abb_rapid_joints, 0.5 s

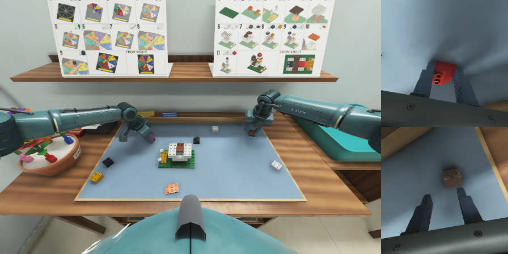R joints 85 45 -98 76 -102 69 50, 591 -314 63, 23 -7 -97, -28 -96 0, 41. L joints 85 41 -106 81 90 -55 -2, 562 213 23, 20 -18 -96, 68 73 0, 31. Torso joints 336. Base. Head 0 42. Camera 113 0 511, 74 0 -67, 0 -100 0
T_ROB_R: MoveAbsJ [85.2,44.9,-98.3,75.9,-101.7,68.8,50.5], vmax, fine, tool0;
T_ROB_R: g_MoveTo 40.8;
T_ROB_L: MoveAbsJ [85.2,41.2,-106.2,81.3,89.7,-55.0,-2.3], vmax, fine, tool0;
T_ROB_L: g_MoveTo 30.9;
Set_torso [336.1];
Set_base [0.0,0.0,0.0];
Set_head [0.0,42.0];

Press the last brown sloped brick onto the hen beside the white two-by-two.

T_ROB_R: MoveAbsJ [83.9,45.8,-98.3,73.5,-102.5,66.7,48.8], vmax, fine, tool0;
T_ROB_L: MoveAbsJ [85.1,41.1,-106.3,81.1,89.6,-55.0,-2.1], vmax, fine, tool0;
T_ROB_L: g_MoveTo 0.8;
Set_head [0.1,42.0];
